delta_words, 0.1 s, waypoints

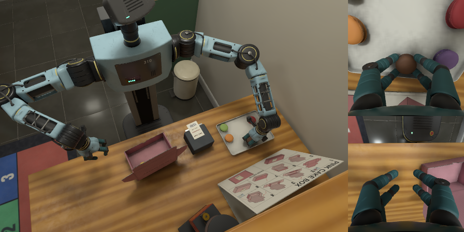R -321 854 261, 12 99 5, 92 -14 37, 29, tips 18 -23 131, 19 23 132, -19 23 131, -19 -23 132. L 431 980 371, 0 100 0, 87 0 49, 27, tips 19 22 130, 19 -21 131, -19 -21 131, -19 21 131. Base. Camera 1795, 1 89 46, 100 -2 0

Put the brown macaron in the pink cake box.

R right 0 tipaway 0 close 1i500500500m500500500r500500500 L up 30 close 15t500496499i500508498m500508498r500492498 B500500500
